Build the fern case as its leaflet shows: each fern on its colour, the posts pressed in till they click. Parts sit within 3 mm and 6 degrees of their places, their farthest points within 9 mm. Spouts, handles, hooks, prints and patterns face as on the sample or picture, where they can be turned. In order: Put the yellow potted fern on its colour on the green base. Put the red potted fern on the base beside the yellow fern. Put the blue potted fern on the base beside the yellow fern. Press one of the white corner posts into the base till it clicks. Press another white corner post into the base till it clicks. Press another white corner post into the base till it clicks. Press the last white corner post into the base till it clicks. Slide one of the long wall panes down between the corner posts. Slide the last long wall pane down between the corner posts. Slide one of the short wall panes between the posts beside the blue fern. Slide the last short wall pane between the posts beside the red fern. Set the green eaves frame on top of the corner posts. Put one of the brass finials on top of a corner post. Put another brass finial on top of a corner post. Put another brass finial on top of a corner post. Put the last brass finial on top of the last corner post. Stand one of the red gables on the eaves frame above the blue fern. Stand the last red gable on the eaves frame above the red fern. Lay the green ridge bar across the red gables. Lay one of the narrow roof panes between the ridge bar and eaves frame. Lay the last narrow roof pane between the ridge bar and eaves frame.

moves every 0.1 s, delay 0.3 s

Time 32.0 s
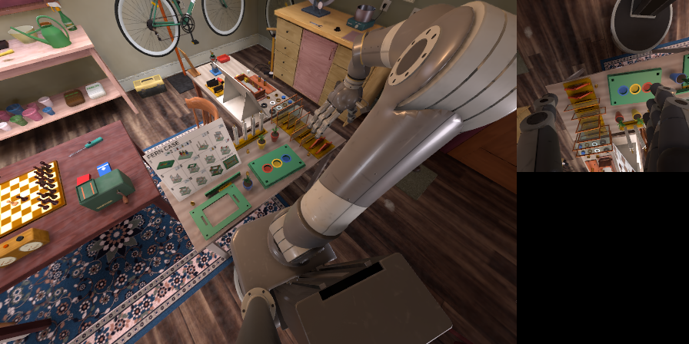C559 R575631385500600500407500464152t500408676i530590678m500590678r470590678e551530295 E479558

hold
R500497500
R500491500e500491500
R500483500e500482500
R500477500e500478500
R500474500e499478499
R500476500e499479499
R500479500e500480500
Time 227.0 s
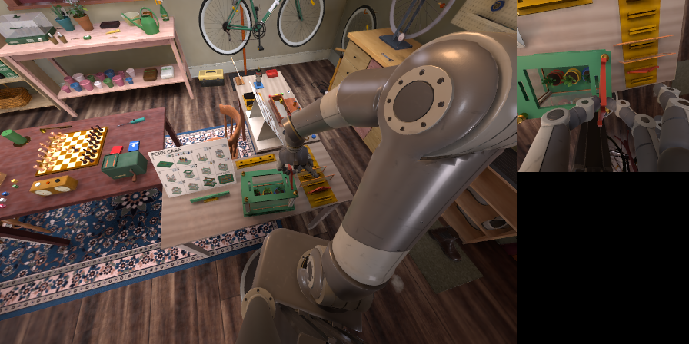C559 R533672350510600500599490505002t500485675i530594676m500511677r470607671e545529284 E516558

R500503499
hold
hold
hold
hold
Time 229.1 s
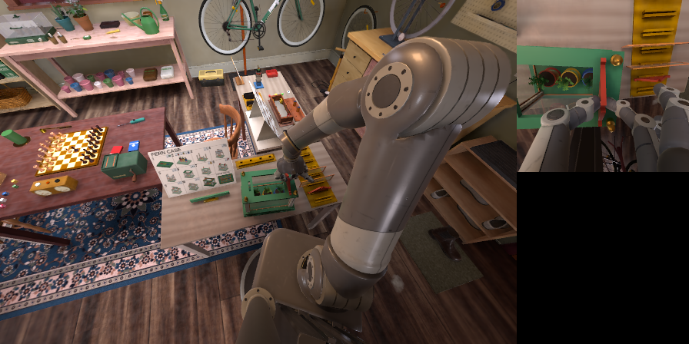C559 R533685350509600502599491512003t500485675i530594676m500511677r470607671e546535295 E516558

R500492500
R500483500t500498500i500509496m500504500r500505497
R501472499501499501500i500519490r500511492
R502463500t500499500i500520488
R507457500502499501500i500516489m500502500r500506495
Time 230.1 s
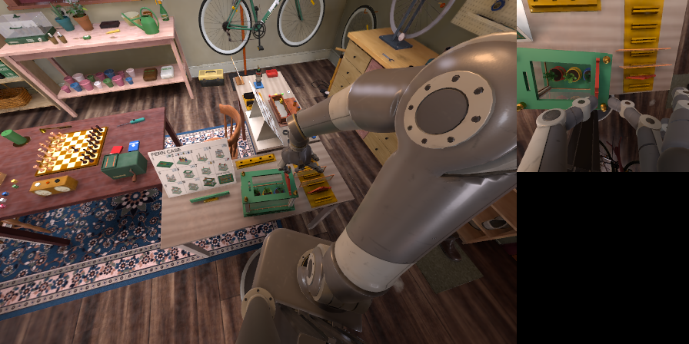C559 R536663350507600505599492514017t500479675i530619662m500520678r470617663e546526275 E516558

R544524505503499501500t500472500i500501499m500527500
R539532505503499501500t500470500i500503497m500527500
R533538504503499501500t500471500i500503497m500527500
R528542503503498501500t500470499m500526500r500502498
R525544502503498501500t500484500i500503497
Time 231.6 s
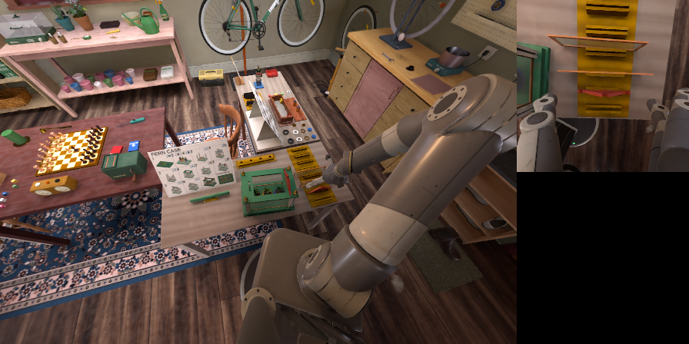C559 R586710356496598521597499524152t500407676i530622659m500590678r470623659e585552303 E516558

R500503500
hold
hold
hold
R499506501
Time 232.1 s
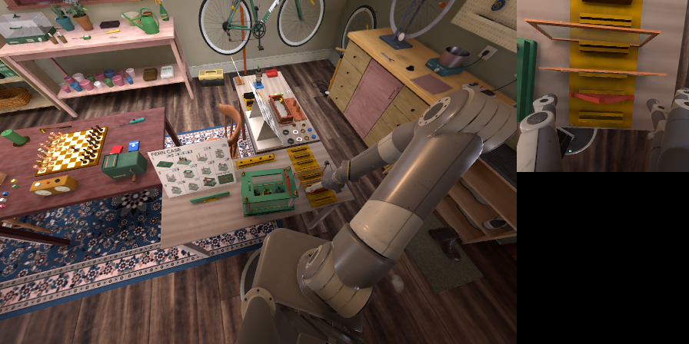C559 R587720356495597523597499525152t500407676i530622659m500590678r470623659e590559307 E516558

R499513501
R499517501
R500518500
R500516499
R500513500t500505500i500502498m500495500r500502498
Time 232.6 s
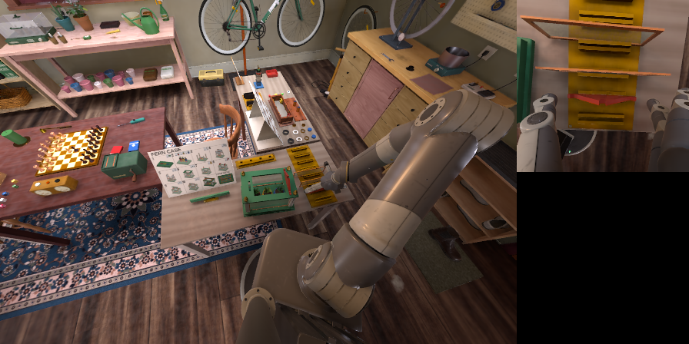C559 R587723357495597523597499525152t500407676i530622659m500590678r470623659e590562310 E516558

R500507501t500512500m500489500
R500503500t500503501i500502498m500495502r500501499
Rt500498499i500503497m500501499r500502498
R500501500t500501501i500503497m500494502r500502498
Rt500508502i500499500m500487503r500499501
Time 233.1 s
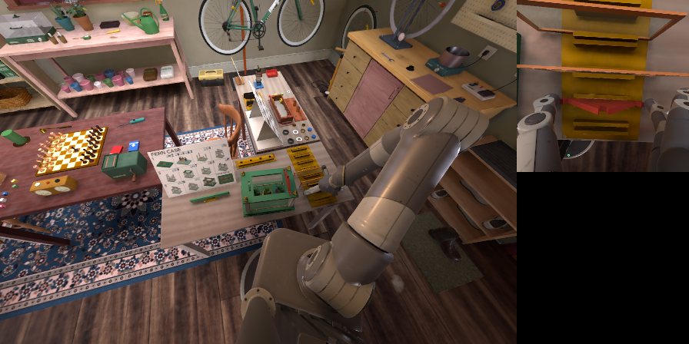C559 R587731357495597523597499524148t500413677i530621660m500584678r470622659e591568314 E516558

Rt500511503i500495504m500483504r500494504
Ri500493505r500492506
Ri500495504m500484503r500492506
R500499500i500497502r500492505
R500492499i500499500r500492505
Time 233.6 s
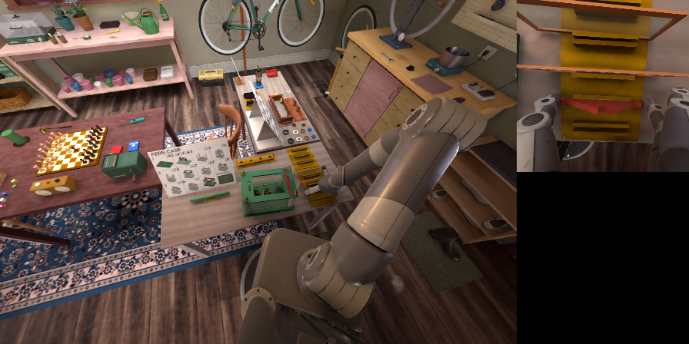C559 R587731357495597523597499524144t500414677i530616664m500582679r470619662e591568314 E516558

R500484499r500492505
R500475500i500496502m500485503r500492505
R500468501i500493504r500492504
R500460500i500492504
R499452500500499500500t500510503i500494503r500496502
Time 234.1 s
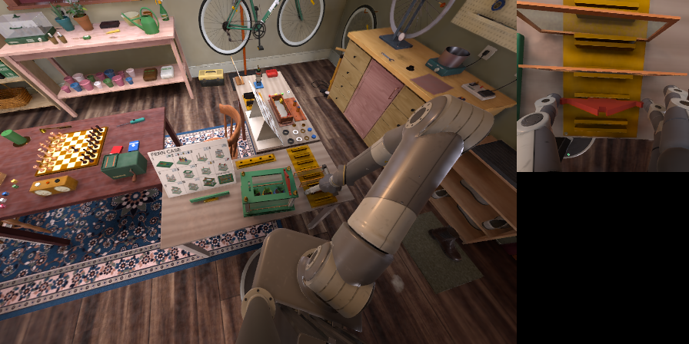C559 R587727356495597523597499524144t500414677i530608670m500581679r470606671e591565312 E516558

R497449499500494500500i500495502r500496502
R494449499500488500500i500495502
R487452498500485500500
R479455498500483501500
R468462497499482501500
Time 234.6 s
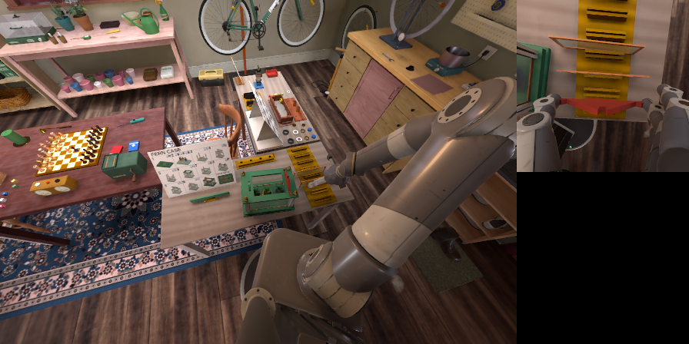C559 R586704357495597524596498528144t500414676i530599674m500581679r470597675e587548297 E516558

R460469496499483501500
R454477495499483501500e488489486
R452481494500482501500e489491490
R452484495500482501500e488493493
R450486494500483501500e488495496
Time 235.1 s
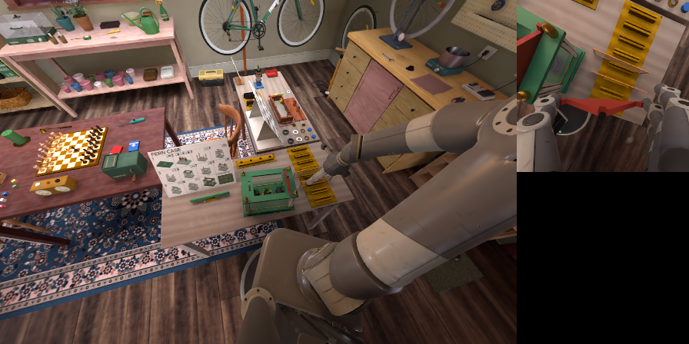C559 R572681355488597521583498556143t500414677i530595676m500581679r470595676e580536280 E516558

R449488495500483501500e489496499
R449490494499483501500e490497503
R449494494499483501500e492500508
R449497495500483500500e493502511
R448499494500483500500e493503516
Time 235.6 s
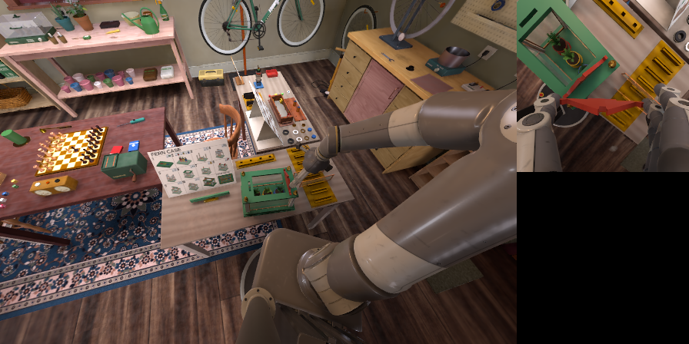C559 R545672351482597516560498580143t500414677i530595676m500581679r470595676e572532276 E516558

R448502494500483501500e493505520
R449504494500483501500
R450506494500483501500
R449507495500483501500
R451510494500483501500
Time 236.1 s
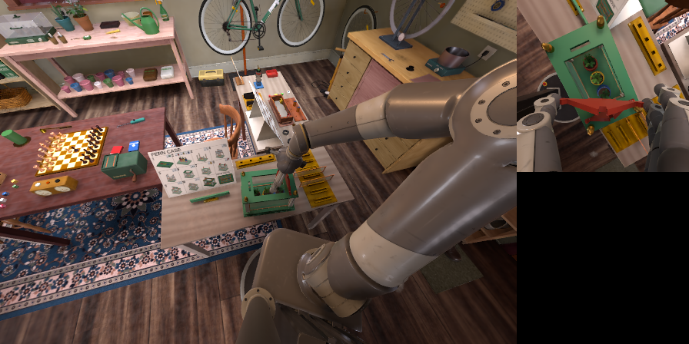C559 R517671348479597509531498595143t500414677i530595676m500581679r470595676e567532283 E516558

R459518495500484500500
R470525497500486500500
R483523499500490501500
R494517499500494501500
R500509499500497500500
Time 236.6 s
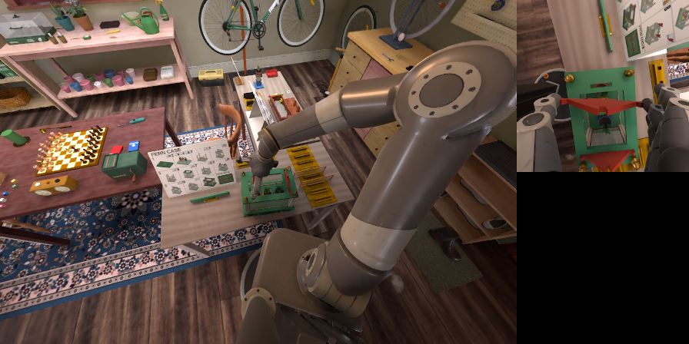C559 R490677345477597501499499600143t500414677i530595676m500581679r470595676e559539300 E516558

hold
R500500500
hold
hold
R501505500501500502500
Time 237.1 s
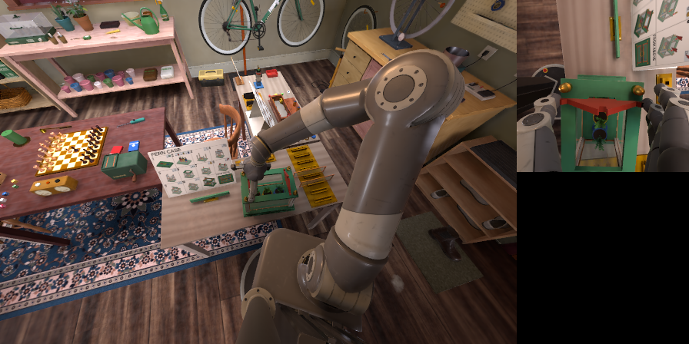C559 R486685344477597498488499599143t500414677i530595676m500581679r470595676e556544308 E516558

R501509500501500503500
R501510500
R501508501
R500504500
R500501500
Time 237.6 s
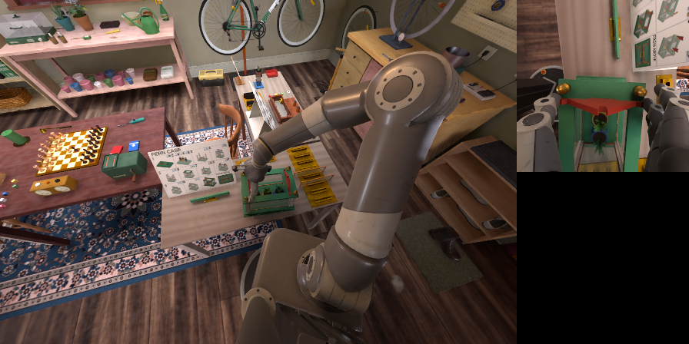C559 R486688344474597499488498599143t500414677i530595676m500581679r470595676e557546309 E516558

R500501500500500500500
hold
hold
R500501500t500507502m500489502
Rt500502501m500496501
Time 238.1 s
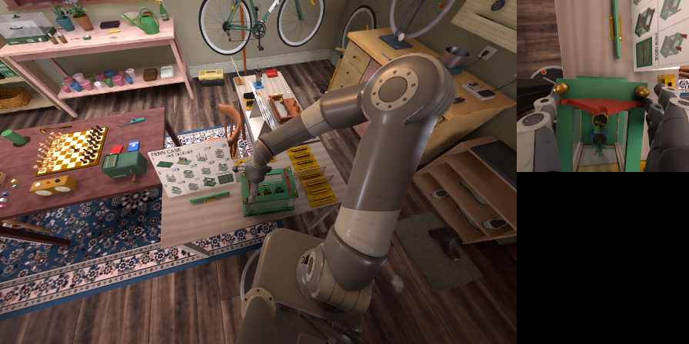C559 R486689344474597498488499599144t500414677i530595676m500581679r470595676e557547311 E516558

R500502500t500499500m500501500
Rt500498500m500502500
Rt500497501m500503501
R501500499m500504501
R501494499
R500488499
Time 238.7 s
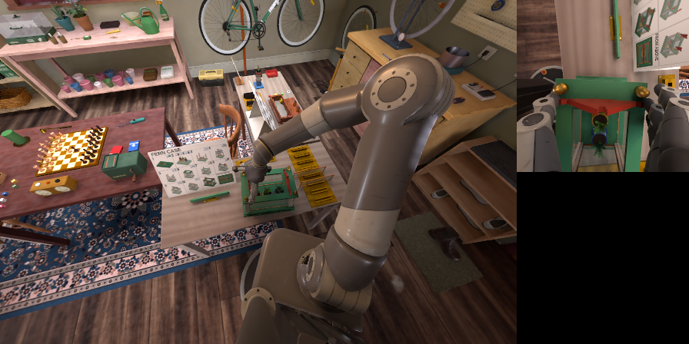C559 R486690345474597497488499599148t500411676i530595676m500583679r470595676e557547311 E516558

R500479499i500507497m500502500r500507497
R500475500t500499499i500518490m500503499r500517491e510490484
R500478500i500520488r500517490
R501485500t500498499i500516489m500502499r500514491
R500493500i500512491r500511491
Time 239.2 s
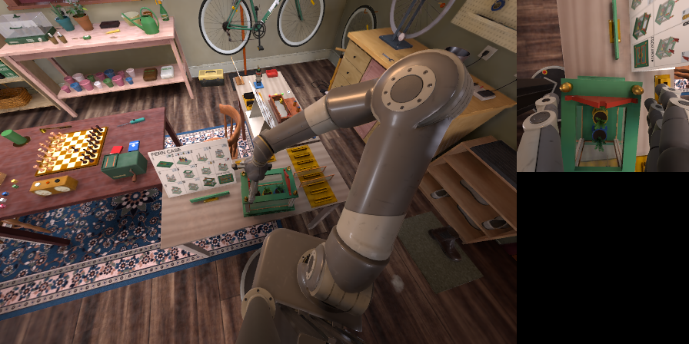C559 R486683344474597498488498599152t500409677i530599674m500588679r470599675e558544307 E516558

Ri500509493r500510492
Rr500505496
hold
Rr500503497
Ri500496504r500498502
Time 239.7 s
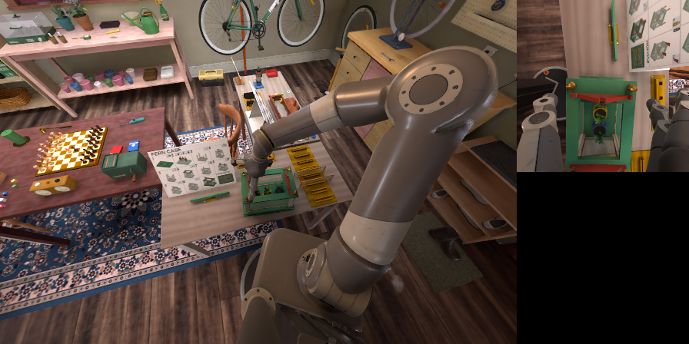C559 R486677344474597498488498599152t500407676i530623659m500590678r470619662e561541303 E516558

Ri500485511r500487509
Ri500478516r500476516
Ri500476515r500473515
Ri500480510
hold
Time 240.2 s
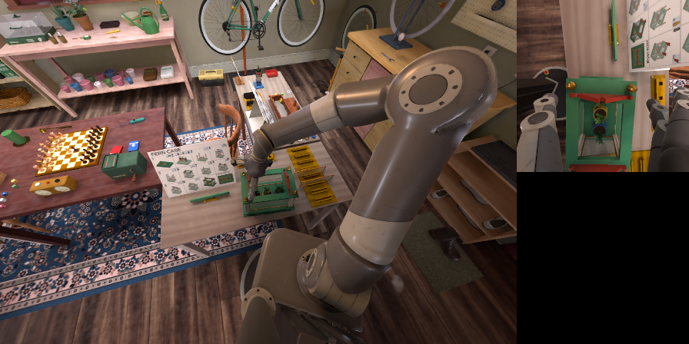C559 R486677344474597498488499599152t500407676i530615665m500590678r470614666e561542303 E516558

Ri500494502
hold
R500498500
R499491500
R495486500501499499500
R481492500502499497500
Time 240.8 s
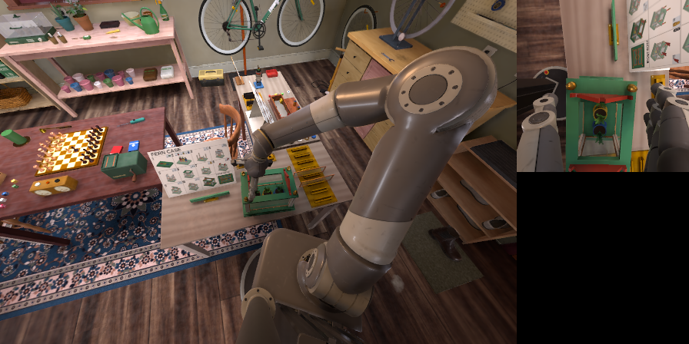C559 R486677344474597498488499599152t500407676i530591678m500590678r470591678e561542303 E516558

R466504501502498496500t500504500i500496500m500496500r500495500
R459514502502498496500t500512500i500488500m500488500r500487500e467511522
R459520501502498496500i500488500r500488500
R459523500503498497500t500509499i500489500m500490499r500489500
R457524500503498497500t500507499i500489500m500490499r500489500
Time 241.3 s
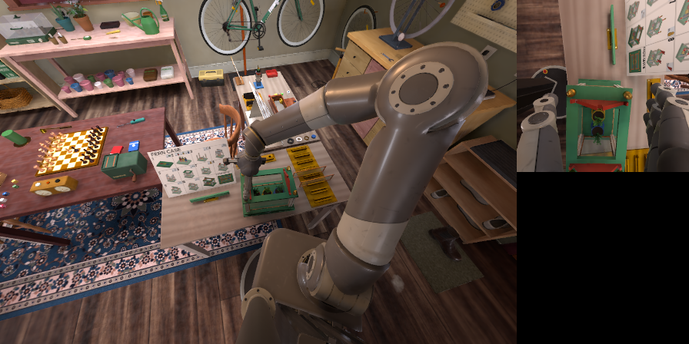C559 R478674345478597500486497599152t500409676i530589678m500589679r470589678e553540303 E516558

R455525501503498496500t500507500i500489500m500489500r500489500
R456525502503498496500t500507500i500489500m500489500r500489500
R456524501503499496500t500507500i500489500m500488500r500488500
R457524500504499496500t500508500i500489500m500489500r500488500
R456525501504498496500t500508500i500489500m500488500r500488500e455527506
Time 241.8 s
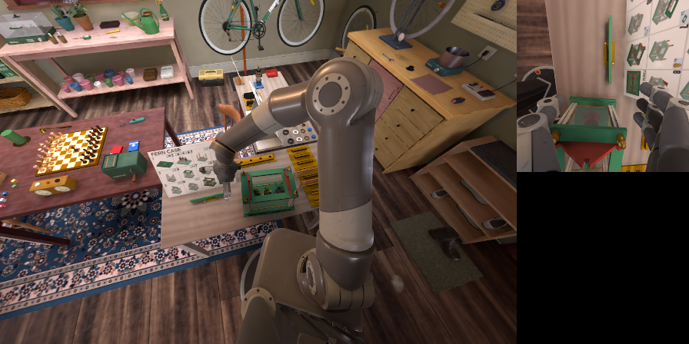C559 R455687345485599502482495598123t500424676i530569678m500570678r470569678e530550315 E516558

R458527501503498496500t500509500i500489500m500488500r500488500
R466531501503498497500t500510500i500488500m500488500r500488500
R476534500503498497500t500511499i500488500m500488500r500488500
R487528500503498498500t500511499i500488500m500488500r500488500
R495519501t500510500i500488500m500488500r500488500
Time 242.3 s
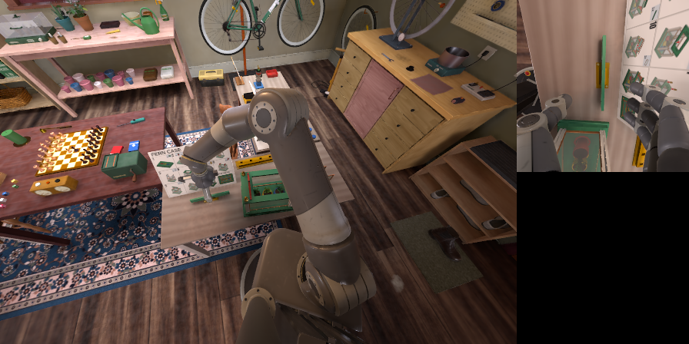C559 R431702346494600507478492597094t500434677i530553678m500552678r470551678e505566320 E516558

R500510501t500511500i500488500m500488500r500488500
Rt500512500i500487500m500488500r500488500
R500501500t500512500i500487500m500488500r500488500
R500500500t500512500i500489500m500489500r500494500
Rt500512500i500494500m500494500r500494500
